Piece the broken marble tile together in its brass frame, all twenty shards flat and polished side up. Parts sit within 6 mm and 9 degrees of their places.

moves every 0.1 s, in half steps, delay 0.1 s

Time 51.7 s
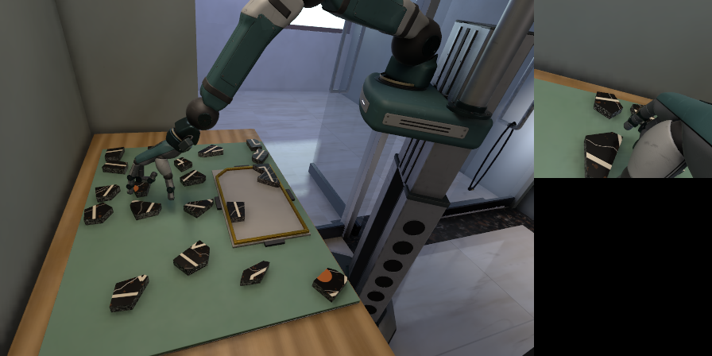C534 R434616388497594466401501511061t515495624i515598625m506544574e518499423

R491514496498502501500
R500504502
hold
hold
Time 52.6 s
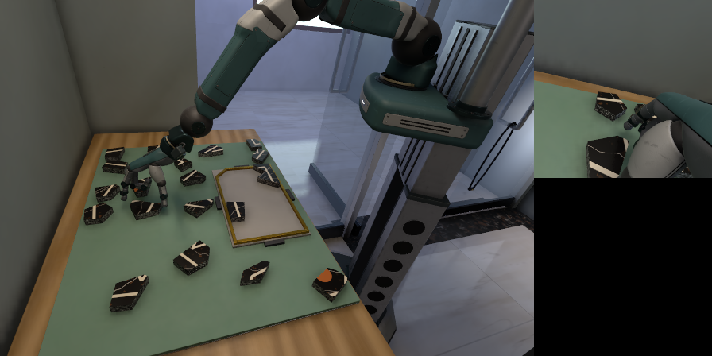C534 R433618388496594465401500512061t515495624i515598625m506544574e517502423

R500512500t500505500i500494500
R500514500
R500514500t500505500i500495500
Rt500505500i500495500
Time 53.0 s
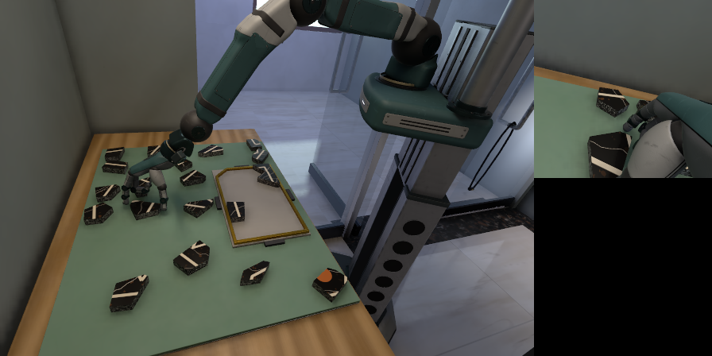C534 R433621388496594465401501512055t515499624i515593625m506544574e517505423

Rt500505500i500494500
Rt500505500
Rt500502500i500499500
Rt500504500i500496500
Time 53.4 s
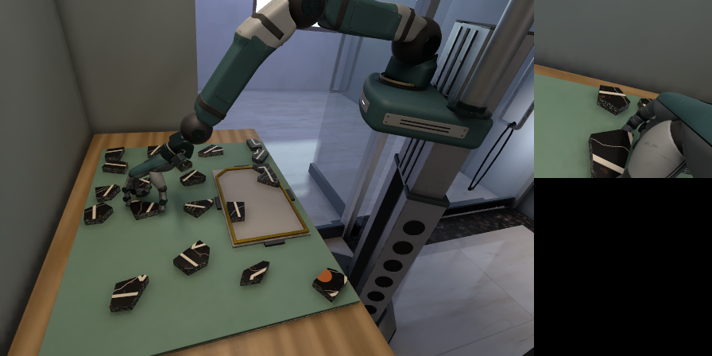C534 R433622388496594465401500512048t515503624i515589625m506544574e517505423

Rt500508500i500492500m500500497
Rt500511500i501488500
Rm500500497
R498500500502498500500t501512500i501487500m500500497
R498498500510490500500m500500497
R499498498516480500500m500500497
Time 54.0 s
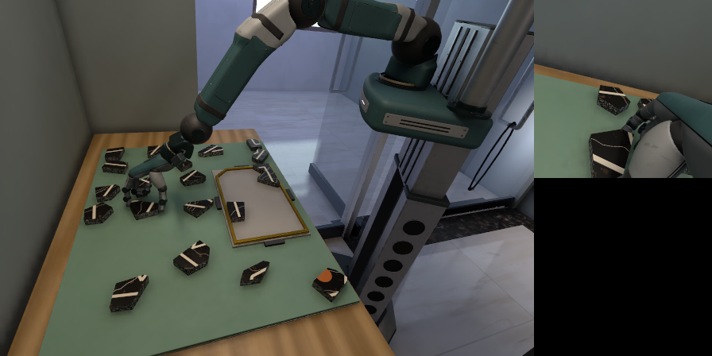C534 R432622388496594466401500512046t515504624i515587625m506544571e517506423

R499498496523472499500m500500497
R499498496527468500500
R501498496526466502500t500513500m500500497
R501498494526466504500
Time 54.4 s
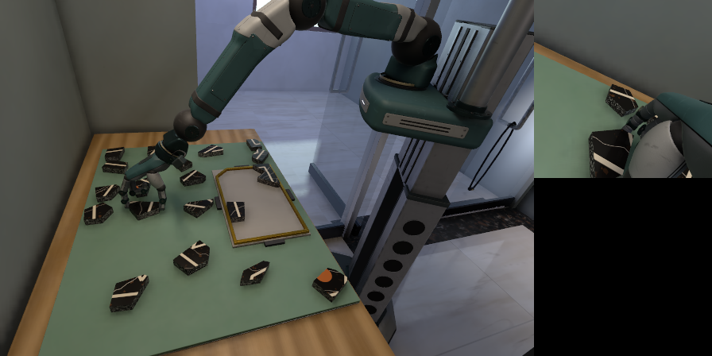C534 R432622388501598481400500493046t516504624i515587625m506544567e517506422

R501500494525466506500m500500497
R501500494525464506500
R501500496525464508500
R503500497522466509500m500501499
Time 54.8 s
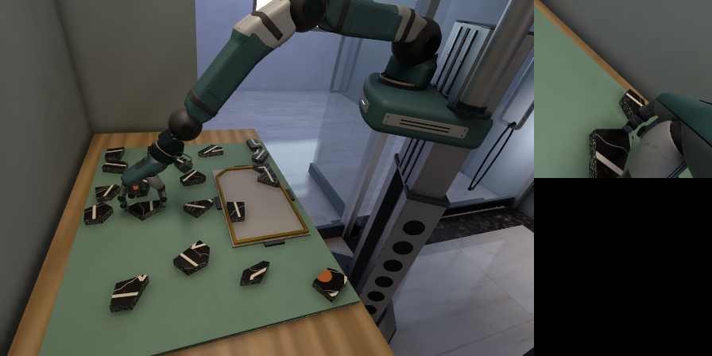C534 R432622387500600500406500467046t516504624i515587625m506544564e517507421

R503500497522466511500
R503500497521466513500
R505500497521466515500
R505500497521466517500
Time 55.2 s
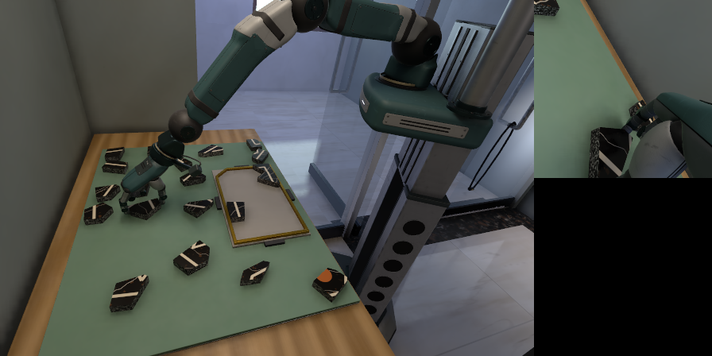C534 R432622387487598517419500441047t516504624i515587625m506545563e518506419

R505502497520468519500
R507502498520468521500
R506502499519470523500
R506502499519472523500
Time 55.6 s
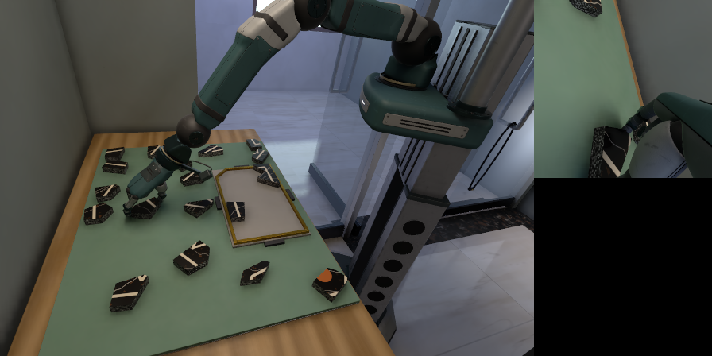C534 R433622387471592526434500425047t516504624i515587625m506545563e518505418

R506502499517476523500
R504502499514480520500t499509500i500491500
R502502500507490512500t500502500i500498500
Rt500499500i500501500
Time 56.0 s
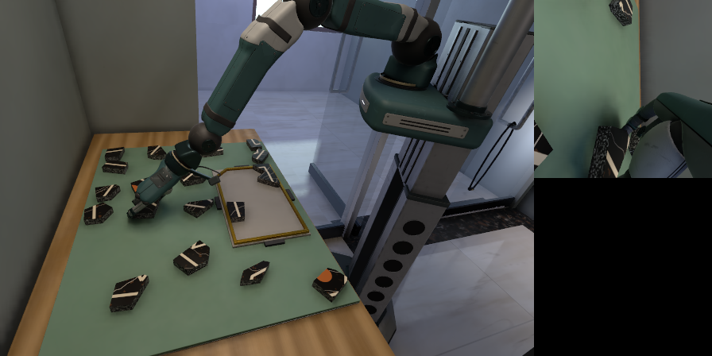C534 R433622387450582529450500414047t516504624i515587625m506545563e519505417

R500500500500500500500t500497500i500503500
Rt500495500i500506500m500500501
Rt500495500i500506500m500499505
Rt500498500i500504500m500498507
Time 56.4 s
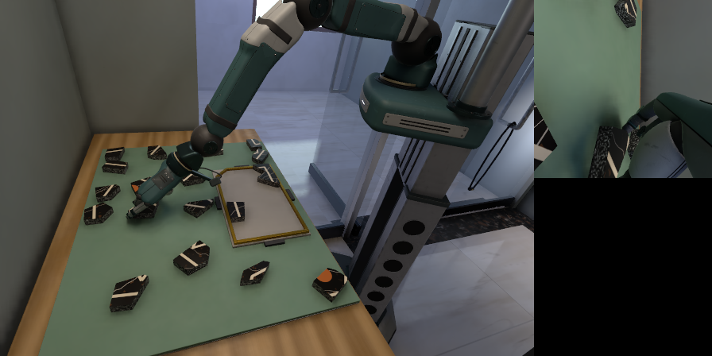C534 R433622387449581529450500413053t515500624i515592625m506545563e519505417

Ri500501500m500498508
Rm500500506
Rm500501504
Rm500501503
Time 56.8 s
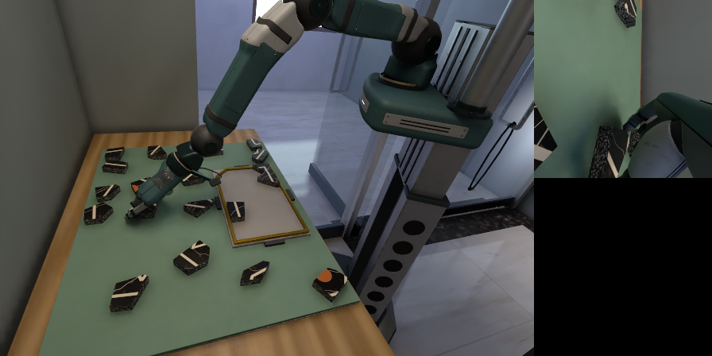C534 R433622387450581529450500413054t515499624i515594625m506543572e519505417

hold
hold
R500480502497504497500
R500460502491508496500t500506500i500494500
R498460501480522491500
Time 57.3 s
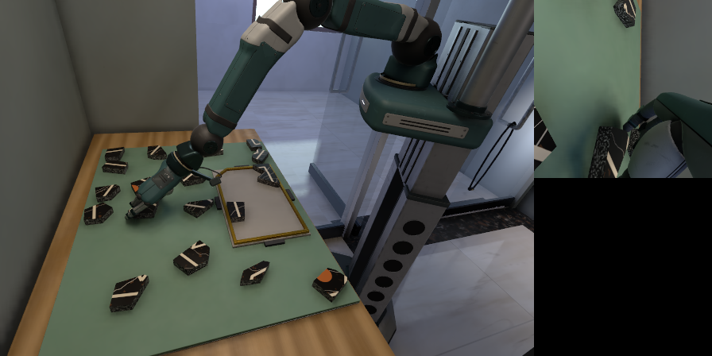C534 R433621387451582529449500414055t515499624i515594625m506544574e519504417

R498476501467534484500t500506500i500494500
R495486503461542481500t500505500i500495500
R495488505460544480500t500504500i500495500
R497492505460544480500i500497500
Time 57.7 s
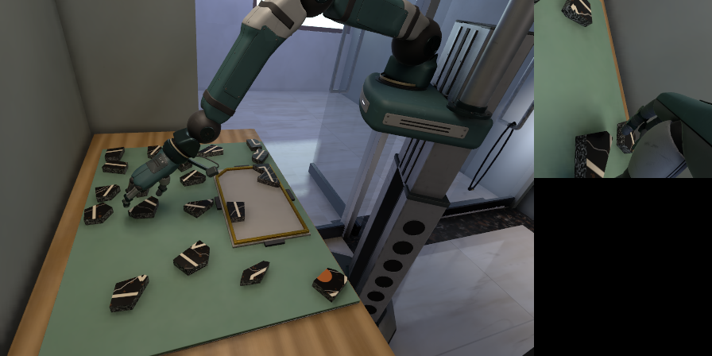C534 R433615387465592520431489429045t516506624i515587625m506544574e520499419

R499494506460544480500t500504500i500496500m500500499
R499498506460546480500t500501500i500501500m500499500
R499500506459546482500i500501500m500500501
R499502506459546482500m500500501
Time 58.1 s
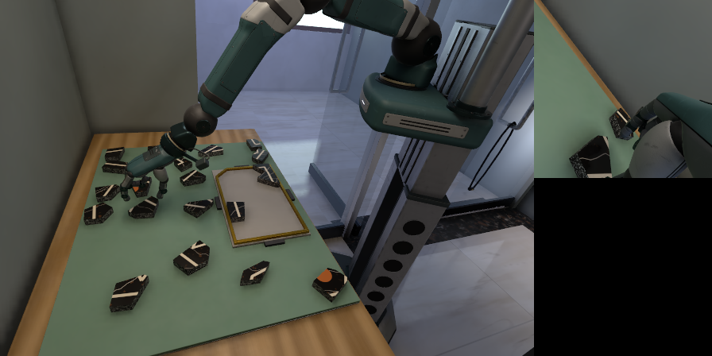C534 R433614387483599499410484460039t516510624i515583625m506544574e519498421

R501504506459546482500
R501506506461544482500
R501510506463544483500
R501514506468538486500
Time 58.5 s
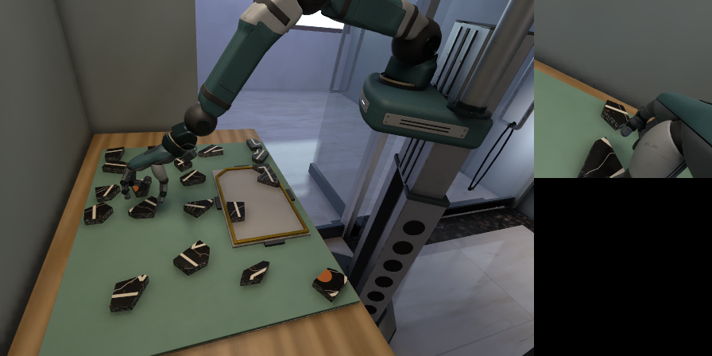C534 R434615387491596474401490497040t516509624i515585625m506543575e518499422

R501516504476530490500
R501510502485516494500
R500504502
R500502502500500500500
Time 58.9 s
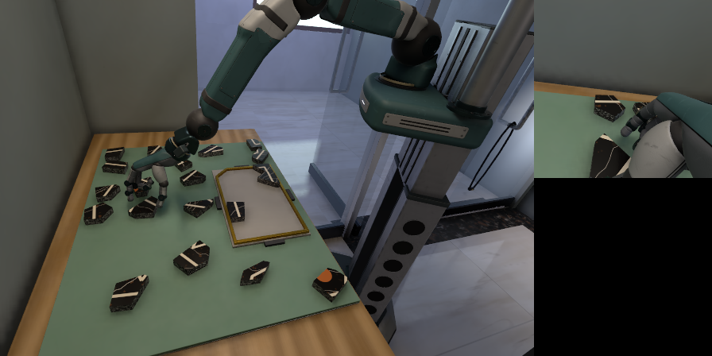C534 R434617387491590458402500520040t516509624i515585625m506543575e518501423

hold
hold
R502506500
R502514500t500505500i500494500
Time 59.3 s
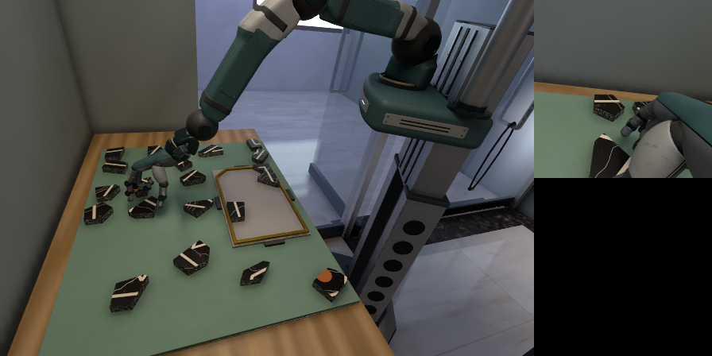C534 R434618387491590458402500520040t516509624i515585625m506543575e518501423

R502516500
R500514502
R500510502t500504500i500495500
Ri500495500
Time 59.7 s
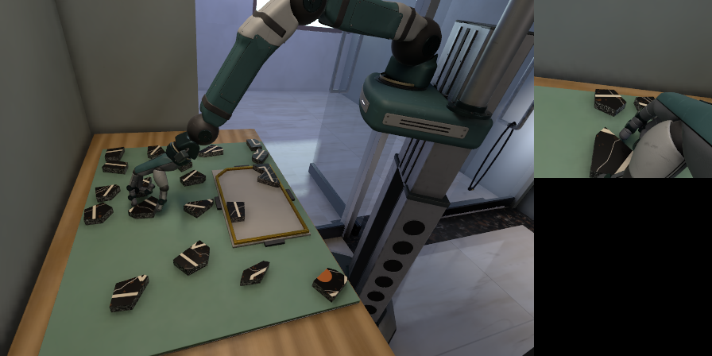C534 R434621387491590458402500520033t516513624i515579625m506543575e517504423

Rt500503500i500495500
R500498500t500504500i500495500
Rt500504500i500495500
Rt500501500i500499500
Rt500504499i500495499m500500498
Rt500509499i501491499m500500497
Rt500510498i501490498m500500497
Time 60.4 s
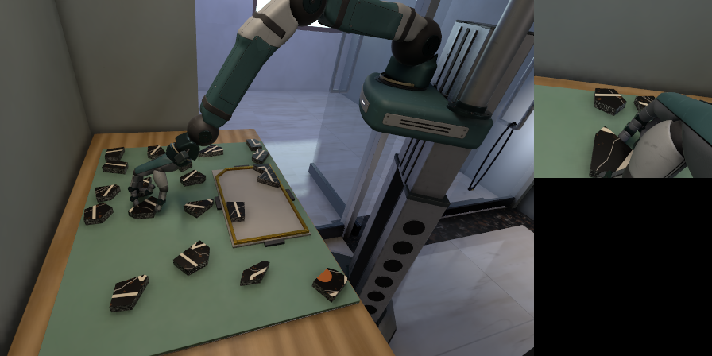C534 R434621387491590458402500520028t515516624i515574625m506543574e517504423

Rt501512499i501489498m500500497
R500500500502498500500m500500497
R500498498509492498500m500500497
R499498498515484497500m500500497
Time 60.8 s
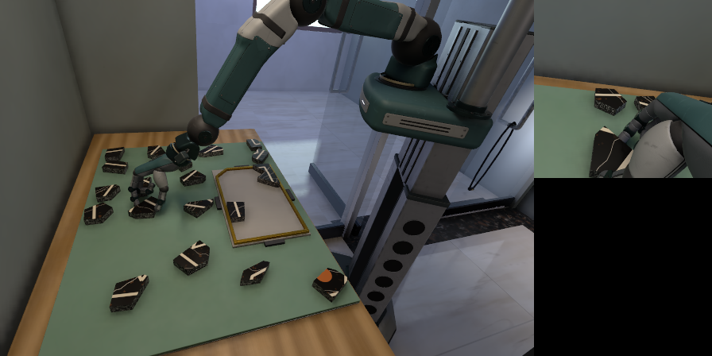C534 R434621387491591459402500520026t515518624i515573625m506544570e517504423

R499498498521478497500
R499498496523474497500m500500497
R499498496525472500500
R499498496524470502500t500511498m500500497
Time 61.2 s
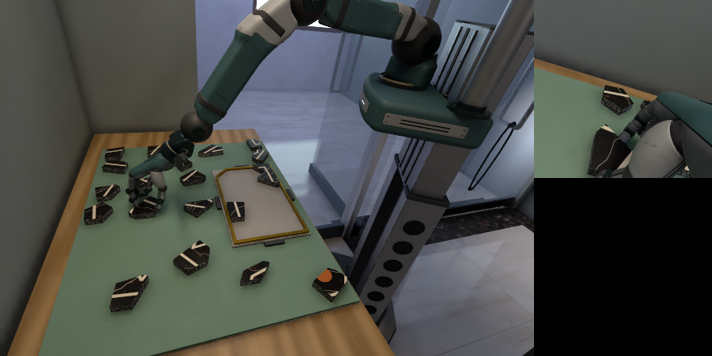C534 R434621387499596471400500505025t516518625i515573625m506544567e517504422

R499498496524470502500
R499498496522470501500i502489498m500501498
R501500496522470503500
R501500496521470505500
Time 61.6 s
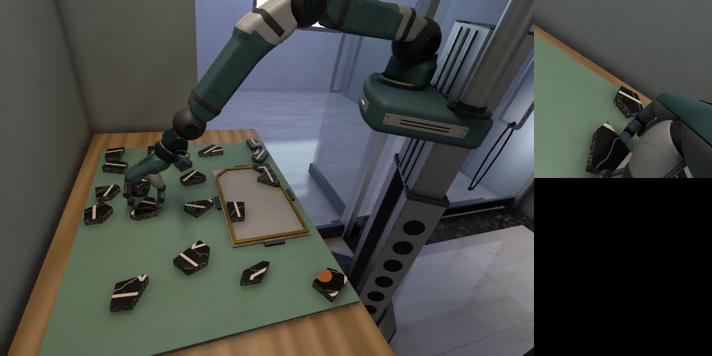C534 R434621387502600491402500479025t516518624i515573625m506544564e517505421

R501500496521470507500
R501500494520470509500
R503500495520470509500
R503500497520470509500
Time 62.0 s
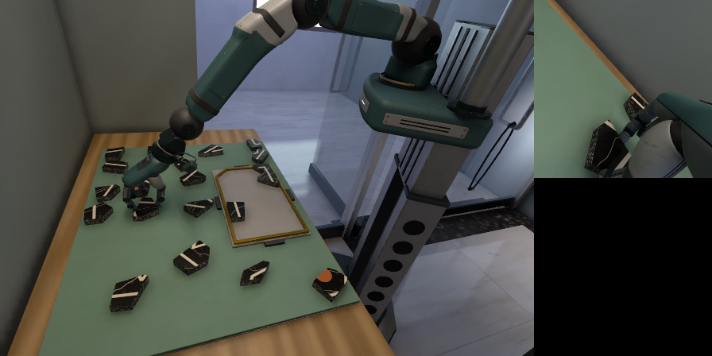C534 R434621387498600504408500460025t516518624i515573625m506545564e518505420

R503500497520470511500
R503500497518470512500
R505500497517470514500
R505500497519470517500
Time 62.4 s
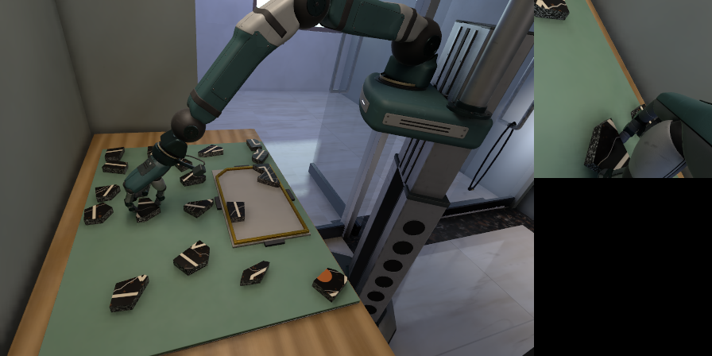C534 R434621386488598517420500441025t516519624i515573625m506545564e518505419

R505502497519472517500
R504502499517474516500
R504502499515476516500
R504498499513480515500
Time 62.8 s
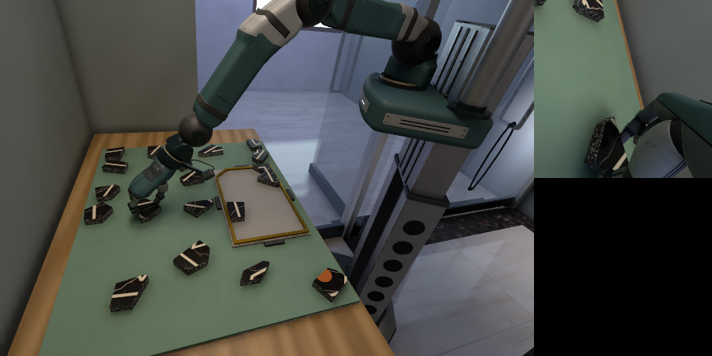C534 R434621386471592525434500425025t516519624i515572625m506545564e519504418

R504476499508488510500
R505452503
R520438519500504498500
R540440538499506494500
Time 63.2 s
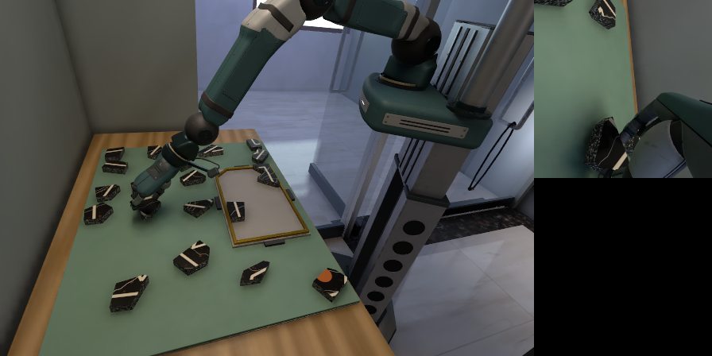C534 R435614387462588528441500419024t516519624i516572625m506545564e521495418

R559454553500510492500
R573470565498512489500
R578482570499512487500
R580488570501512488500
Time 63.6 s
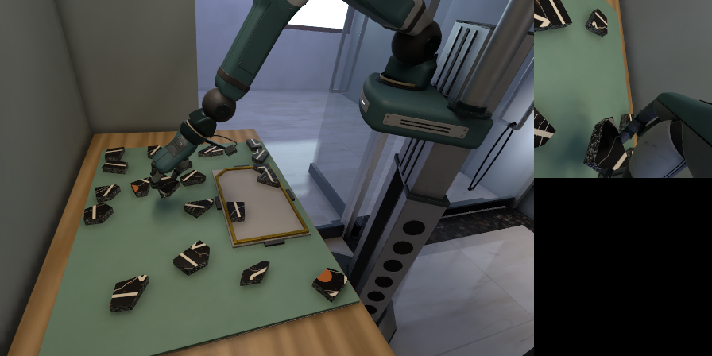C534 R447606396468590529437503422024t516519624i516572625m506545564e524483422

R582492571501512488500
R582496569499514487500
R582500569499514487500
R583502567501514488500
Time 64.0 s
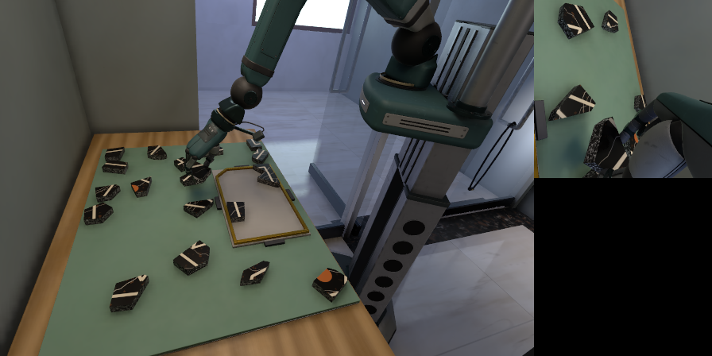C534 R465605411478592531431508428024t516519624i516572625m506545564e529472428

R585504566499514487500
R585508566499516487500
R582512563499516487500
R578518560500514490500
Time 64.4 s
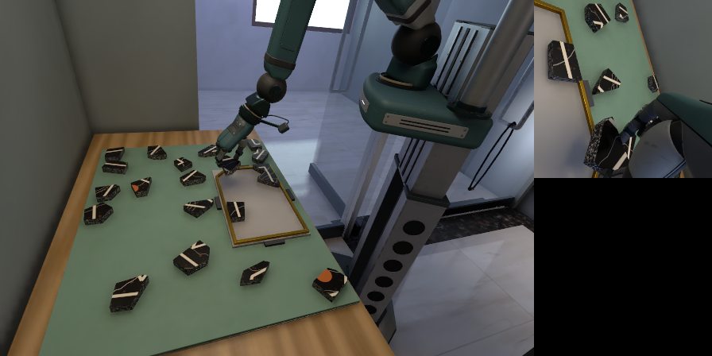C534 R484606424489594532424513436024t515519624i516572625m506545564e532466434

R565524548500512492500
R547528534500510492500
R524520520
R508508508500502498500
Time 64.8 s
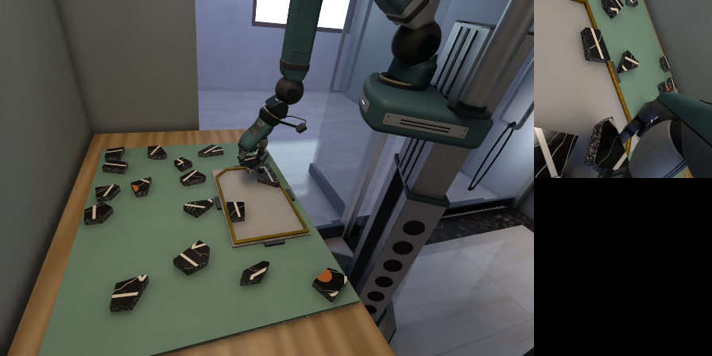C534 R499611435499595533419519444024t515519624i516572625m506545564e530468438

hold
hold
R498502501501498502500
R498506501501496502500
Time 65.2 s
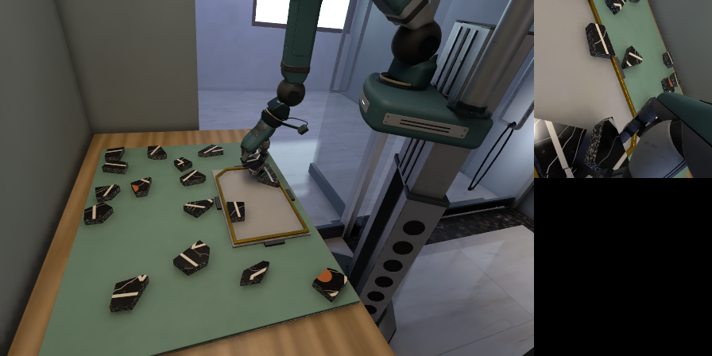C534 R499612435499594533419519444024t515519624i516572625m506545564e530468438

R500510500501498502500
R500512500
R500514500
R500514500
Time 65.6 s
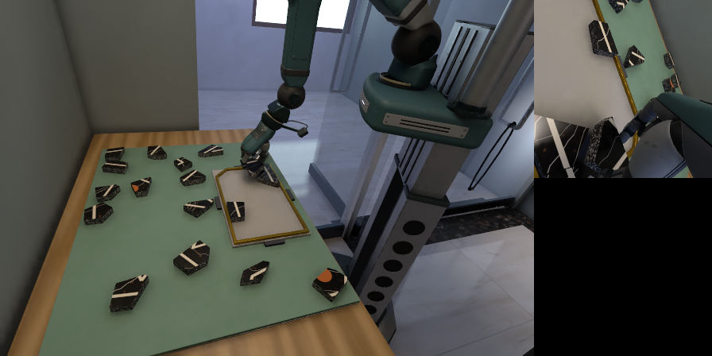C534 R499614435497594533420518443024t515519624i516572625m506545564e528471438

R500514500
R500514500
R502508500
R504504501
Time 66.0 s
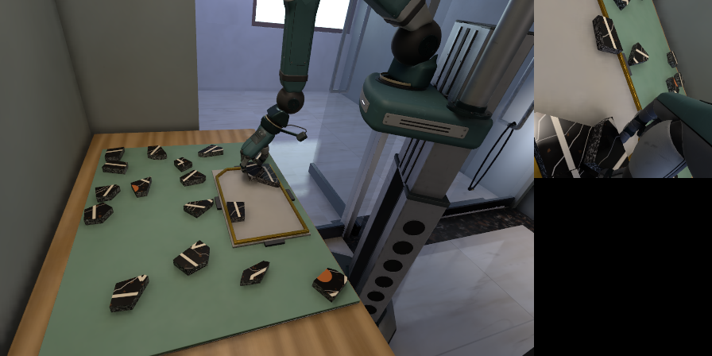C534 R499617435497594533420518443024t515519624i516572625m506545564e526474438

R506502501
Rt500507499i500492499m500500499
R502500500t500502500i500497500
Rt500499500i500501500m500500501
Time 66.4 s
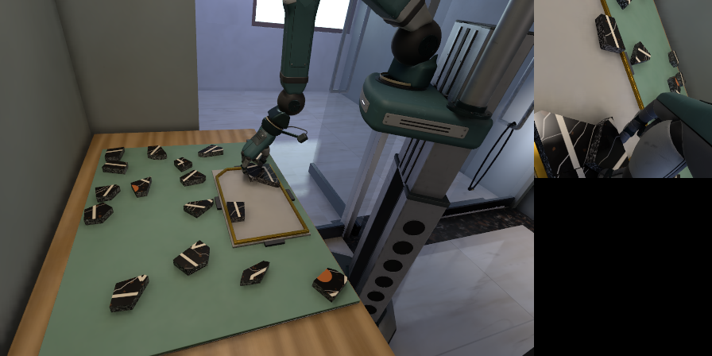C534 R499618436497594533420518443025t515519624i515572625m506545564e526474438

Rt500497500i501503500m500500501
Rt500496500i500504500
Rt500497500i500505500m500500502
Rm500499505
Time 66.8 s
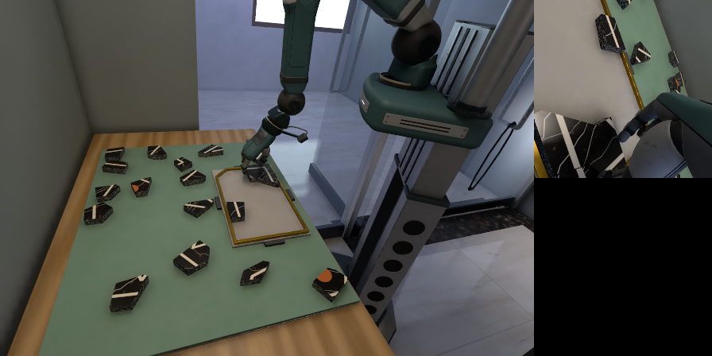C534 R500618436497594533420518443028t515516624i516575625m506545564e526474438

Rm500500506
Rm500500506
Rm500500505
Rm500499504
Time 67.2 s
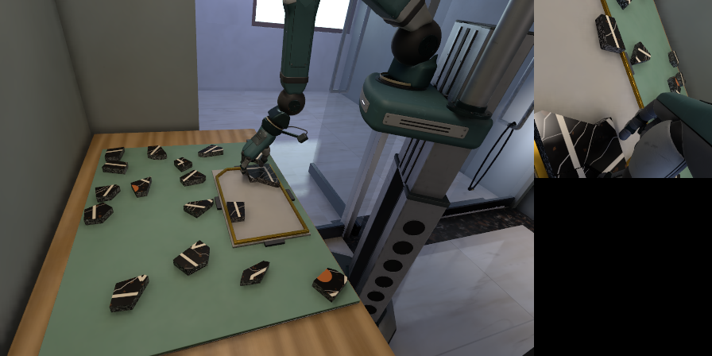C534 R500618436497594533420518443031t515515624i515578625m506544571e526474438

hold
hold
R503500503
R507500506
